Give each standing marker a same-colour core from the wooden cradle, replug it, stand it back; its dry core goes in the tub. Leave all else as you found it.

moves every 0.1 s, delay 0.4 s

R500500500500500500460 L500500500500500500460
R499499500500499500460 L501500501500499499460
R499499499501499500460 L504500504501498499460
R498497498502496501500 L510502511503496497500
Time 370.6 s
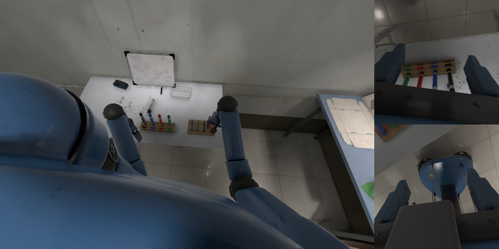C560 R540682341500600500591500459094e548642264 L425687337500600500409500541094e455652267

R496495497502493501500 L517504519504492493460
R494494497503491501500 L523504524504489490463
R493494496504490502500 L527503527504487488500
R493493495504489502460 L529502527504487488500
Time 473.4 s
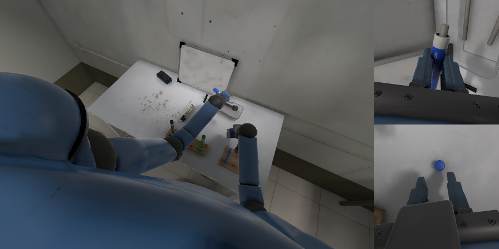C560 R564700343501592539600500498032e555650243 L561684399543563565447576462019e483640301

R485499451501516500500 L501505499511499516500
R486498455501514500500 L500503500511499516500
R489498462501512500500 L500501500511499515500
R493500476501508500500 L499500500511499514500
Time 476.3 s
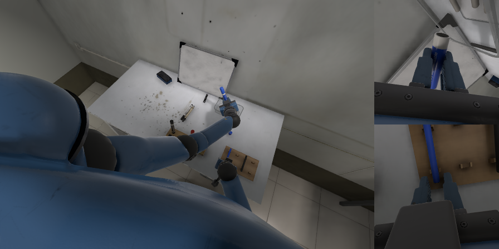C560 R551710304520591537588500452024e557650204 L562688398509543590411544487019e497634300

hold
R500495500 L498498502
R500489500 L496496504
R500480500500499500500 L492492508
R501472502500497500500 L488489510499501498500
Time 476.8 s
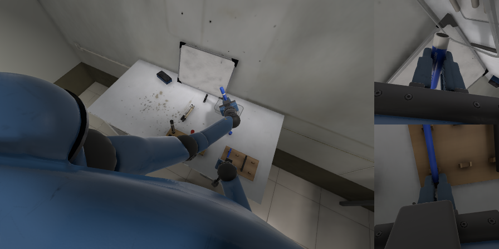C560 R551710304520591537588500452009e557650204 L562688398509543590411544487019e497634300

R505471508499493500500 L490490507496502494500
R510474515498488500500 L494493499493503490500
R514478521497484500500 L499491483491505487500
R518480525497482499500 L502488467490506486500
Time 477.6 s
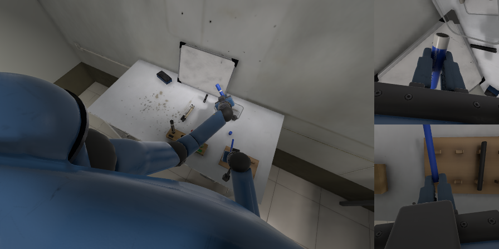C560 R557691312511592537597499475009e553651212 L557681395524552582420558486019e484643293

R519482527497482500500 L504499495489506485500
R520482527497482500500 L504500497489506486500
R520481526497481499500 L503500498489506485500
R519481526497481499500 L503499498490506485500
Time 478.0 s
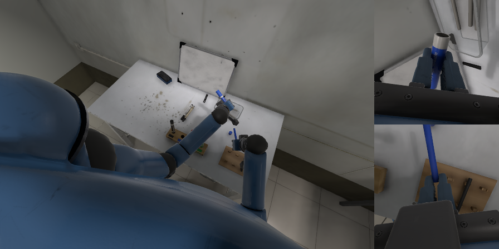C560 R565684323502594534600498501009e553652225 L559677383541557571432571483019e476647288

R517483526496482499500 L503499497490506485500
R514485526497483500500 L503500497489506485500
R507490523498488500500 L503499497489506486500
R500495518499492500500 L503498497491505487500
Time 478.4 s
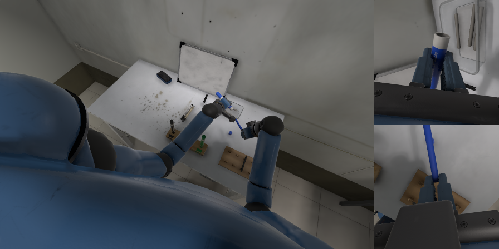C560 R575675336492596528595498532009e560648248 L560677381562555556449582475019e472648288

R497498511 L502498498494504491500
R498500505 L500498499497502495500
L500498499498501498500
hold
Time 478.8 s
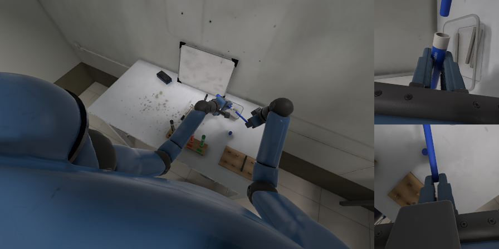C560 R578670346487597522586500551009e564643261 L562677380577548541464587465019e470648290

hold
hold
R499499501
R498499502499500499500
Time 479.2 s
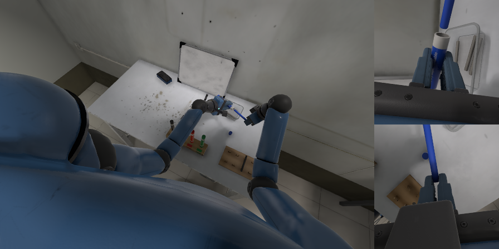C560 R578670347487597522586500551009e565642263 L562676380580546538468587463019e470647291

R496501506
R494502510
R491502514
R488503518
R487504521
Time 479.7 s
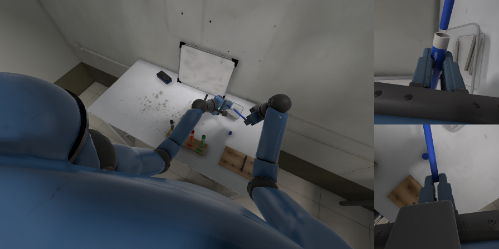C560 R578670348487597522586500551009e564641264 L562676380580546538467587463019e470647291

R486504522
R486504522
R487504520
R491502514
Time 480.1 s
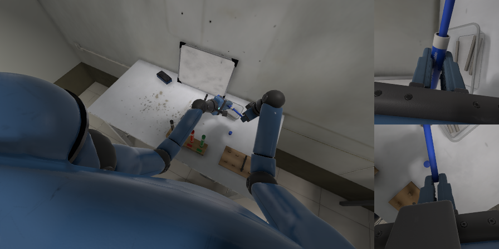C560 R574672354487597521586500551009e563640267 L562676380580546538467587463019e470647291

R495501508500500500517
hold
hold
hold
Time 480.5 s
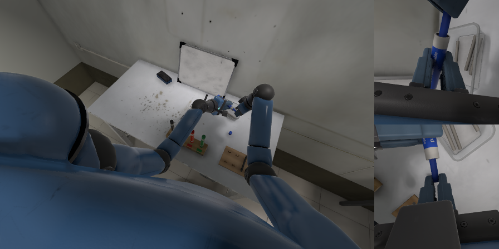C560 R568674364487597521586500551009e562635275 L562676380580546538467587463019e470647291

hold
hold
hold
hold
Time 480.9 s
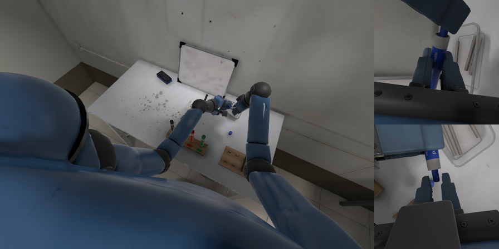C560 R567674366488597521586500551026e561634276 L562676380580546538467587463019e470647291

R502499496500500500508
R505498491
R511496481
R516495474501502501500 L500500499499500499500
R514502474502506501500 L500500498496500497500
R507513479503510501500 L499499498492499496500
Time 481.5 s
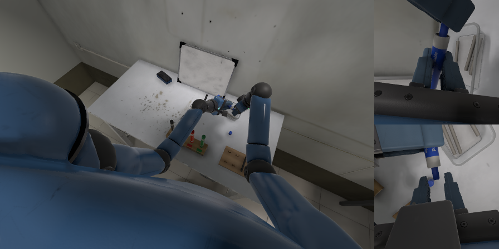C560 R568674364487597521586500551030e562635275 L562676380580546538467587463019e470647291

R497529486504514501500 L495497497488498494500
R490541491505516502500 L490495494485498492500
R487547493505516502500 L484494491483499491500
R487545493504515501500 L481492490483499491500
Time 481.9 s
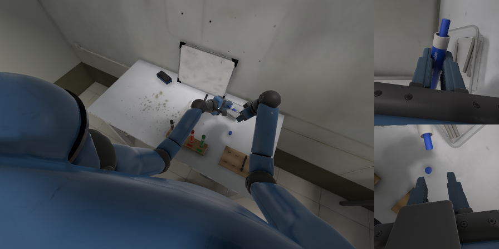C560 R573674355488596524589500546034e563640267 L562676380581546536470586459019e470647291

R489535494503512501500 L480491489484498491500
R493523496503508501500 L480491489484498491500
R497511498502504501500 L480490490483499491500
L480491490483499492500
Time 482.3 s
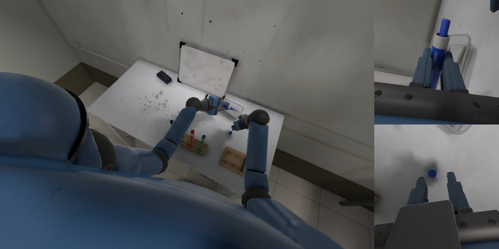C560 R569692350492594533597500523034e559646254 L556674377586544528481577438019e468648291

R500500500 L480491490484498492500
L482492491486498492500
L488494493491499495500
L494496496495500497500
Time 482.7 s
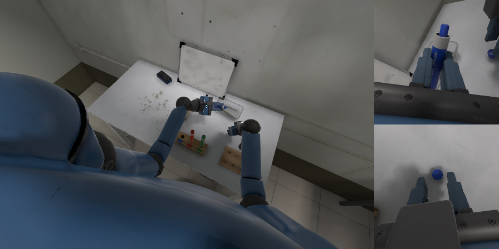C560 R566701349495593537599500513034e557648248 L546669372591537519493558419019e462650287

L497499499
hold
hold
R500500500
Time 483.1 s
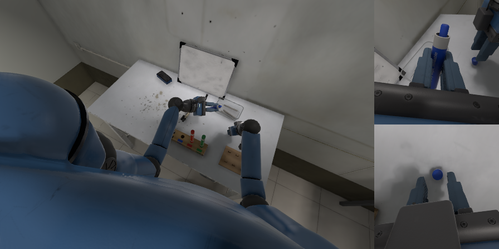C560 R566701349495593537599500513034e557648248 L541667369593533515499545411019e460650284

hold
R500501500
R501504500
R500510502
R500514503500501499500
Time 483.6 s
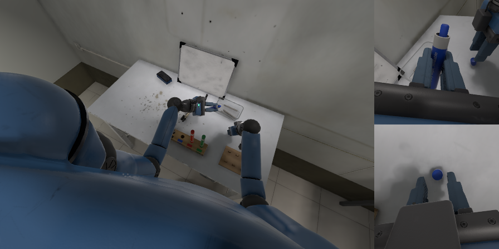C560 R566701349495593537599500513034e557648248 L540667369594532515499544410019e460650284

R500516503
R499516503500500500500
R499511502
R500505501
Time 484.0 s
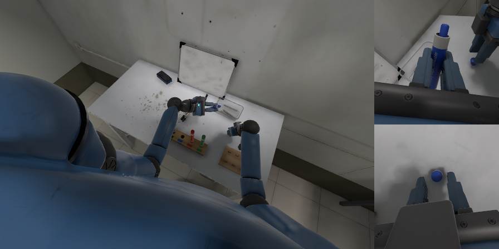C560 R566704350495593537599500513034e557648249 L540667369593532515499544410019e460650284

hold
R500500500
R500500500500500500466
hold
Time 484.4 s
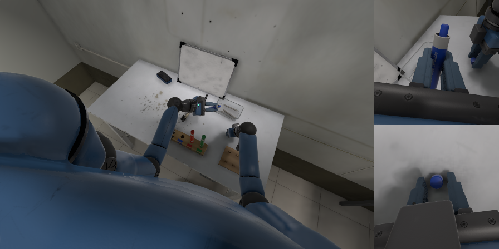C560 R566710351495593537599500513034e557648250 L540667369593532515499544410019e460650284

hold
hold
hold
hold
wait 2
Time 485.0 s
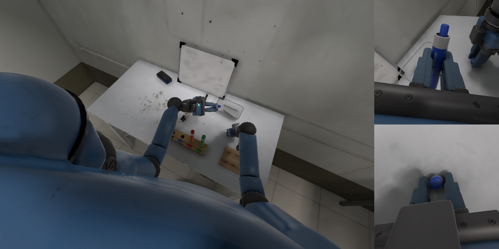C560 R566710351495593537599500513019e557648251 L540667369593532515499544410019e460650284

R500496499
R499491500
R497480501503499502500
R495468503506498504500
R491458505509496507500
R487451507512495509500
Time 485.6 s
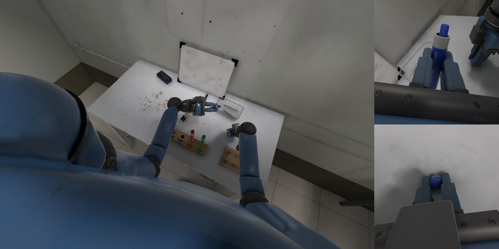C560 R566709351495593537599500513019e557648250 L540667369593532515499544410019e460650284

R486447508514495511500
R486446508515495511500
R485445508515494511500
R484446508515494511500
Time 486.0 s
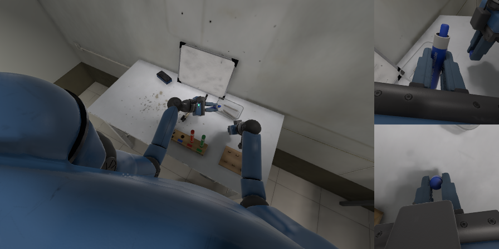C560 R563694352487588546598506517019e557649246 L540667369594532515499544410019e460650284

R482450509513495510500
R479456509511496508500
R476468509507497505500
R475480508
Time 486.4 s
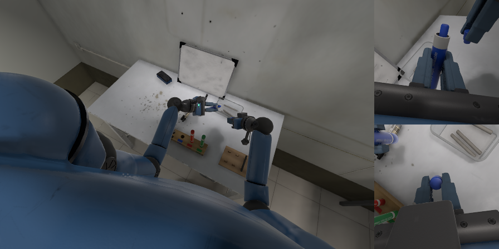C560 R557670356469572562595516528019e558649244 L540667369594532515499544410019e460650284

R481489505
R490495503
R497498501
hold
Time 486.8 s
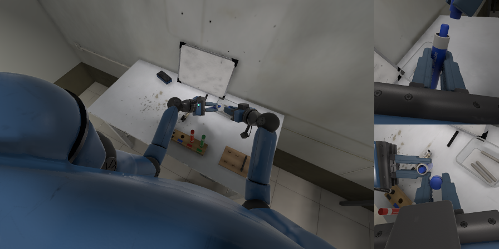C560 R549654359460560569591521535019e557649246 L540667369593532515499544410019e460650284

hold
hold
R499501500
R499502500
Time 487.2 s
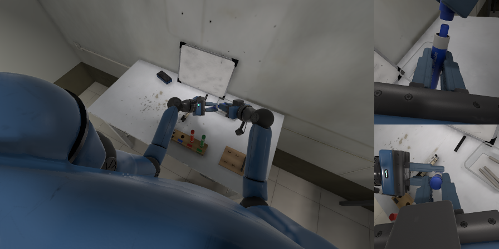C560 R544651361460560569591521535019e557648248 L540667369594532515499544410019e460650284

R499504502
R498506503
R496507503
R496508504
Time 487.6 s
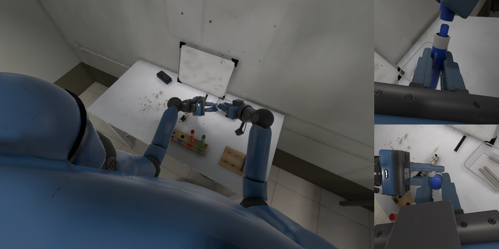C560 R543652361460560569591521535019e556649248 L540667369593532515499544410019e460650284

R497507504
R497506503
R498504502
hold
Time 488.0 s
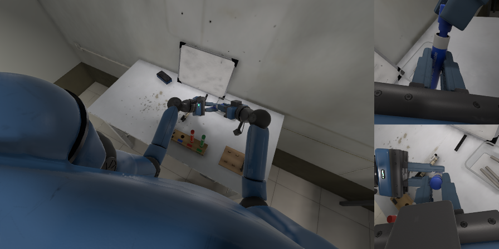C560 R542655362460560569591521535019e556649248 L540667369593532515499544410019e460650284

hold
R499501500 L501498499
R499502501
R498504501500500501500 L502496498
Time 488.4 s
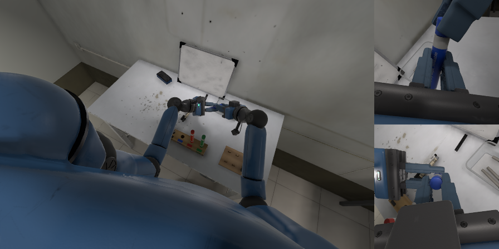C560 R541657364460559570591521535019e556648248 L540667369593532515499544410019e460650284

R498505502 L502494497
R497506502 L503494496
hold
R498505502 L503495498
R499503501 L502497499
R499502501 L501499499500501499500
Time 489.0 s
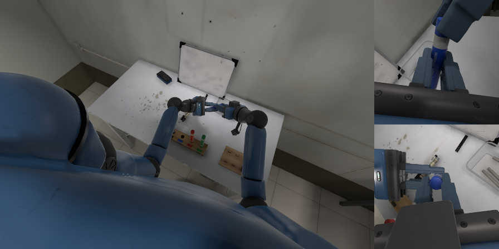C560 R541657364459558570591522535019e556649248 L540667369593533516499544410019e460650284

R500500500 L500500500
hold
hold
hold
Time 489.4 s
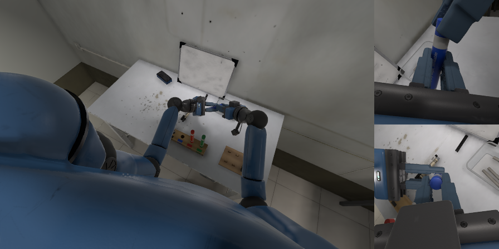C560 R541657364459559570591522535019e556649248 L540667369593533515499544410019e460650284

L500500500500500500520
hold
hold
hold
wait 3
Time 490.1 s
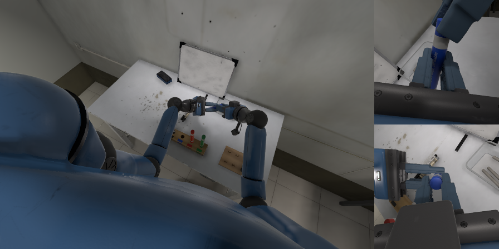C560 R541657364459559570591522535019e556648248 L540667369593533515499544410019e460650284

hold
L497499499
L492497498
R499500499 L485495498
R499500499500500499500 L477492498
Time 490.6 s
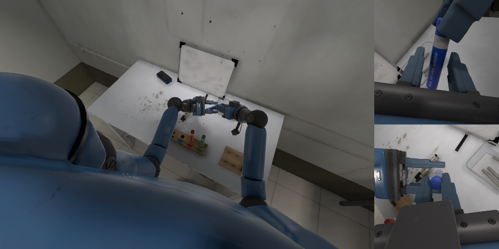C560 R541657364459559570591522535019e556648248 L540667369593532515499544410039e460650284

R492501498498499497500 L471492502
R479503496496497495500 L467495510
R467506494493495492500 L464498518
R457510492490493489500 L459500525
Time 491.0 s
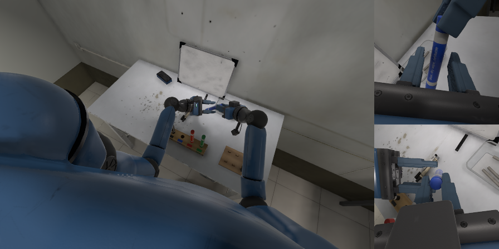C560 R541657364459559570591522535019e556648248 L535665368593533515499544410039e459651283

R451511491489492488500 L456500528
R450510490489492487500 L455500528
R451509489489492487500 L455500528
R452509489488491487500 L455499528
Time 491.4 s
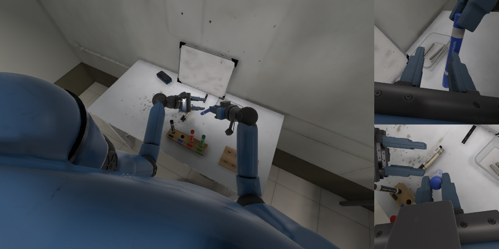C560 R530659362462568562591516538019e553648250 L520664374593532515499544410039e457650285

R459508485489492488500 L458499526
R468505479491493490500 L461500525
R476505474494495493500 L469500519
R484507474497498496500 L483499510
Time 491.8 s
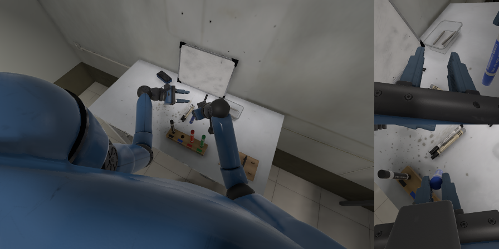C560 R509664358470584545588505548019e545645258 L500664387594532515499544410039e453647297

R490508479 L494499504
R496506489
R499504497 L500500500
R500502500499500500500
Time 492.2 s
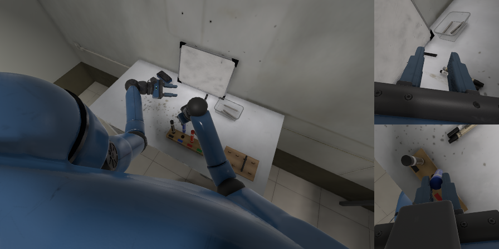C560 R495667348479593532584500555019e537642262 L485664396594532515499544410039e447642308

hold
hold
hold
R500501500501500501500
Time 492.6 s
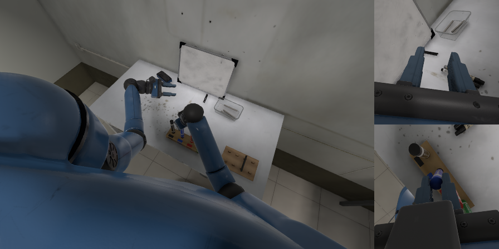C560 R493670344480593531583500555019e536643258 L484664397593532515499544410039e445641310

R500503500
R501507500501499500500
R500510500
R500512500
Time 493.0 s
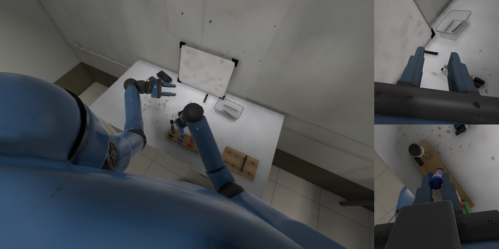C560 R493670344479593531583500555019e537643258 L484664397593532515499544410039e446641310

R500512499
R500508499
R500504500
hold
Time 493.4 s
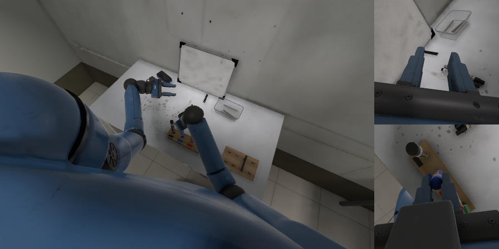C560 R493673344479593532583500556019e537644257 L484664397593532515499544410039e446641310

hold
hold
R500500499500500500515
hold
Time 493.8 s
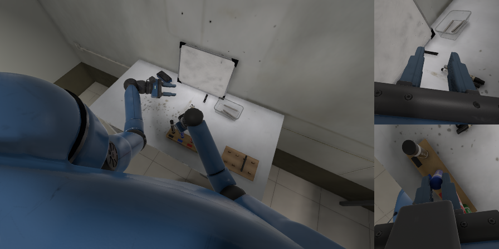C560 R493677344479593532583500556019e537644256 L484664397593532515499544410039e446641310

R500500500
hold
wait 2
R500498500
R500495500
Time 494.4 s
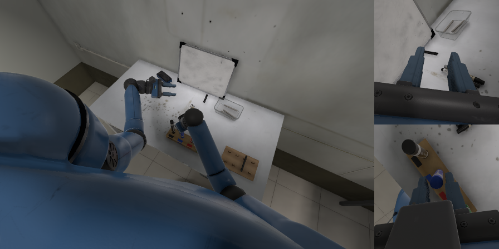C560 R493677344479593532583500556034e538645256 L484664397593532515499544410039e446641310

R500489499
R500483499
R495483502
R488487506
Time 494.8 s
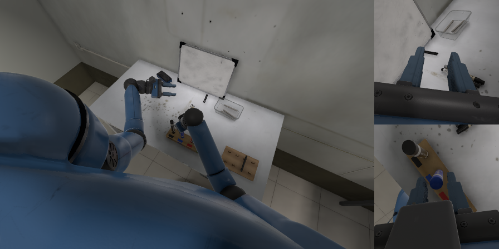C560 R493676344479593532583500556034e537644256 L484664397593532515499544410039e446641310

R481491509
R475494512499500500500
R476496511
R484497507
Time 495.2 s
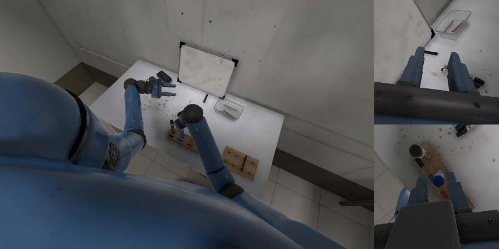C560 R491669346479592532583500556034e535643259 L484664397593532515499544410039e445641310

R492498503
hold
hold
R500500500
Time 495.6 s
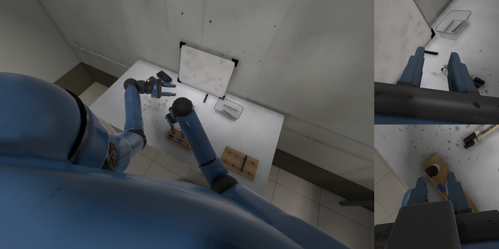C560 R482668350479593531583500556034e531639264 L484664397593532515499544410039e446641310

hold
hold
R499502500
R499507501
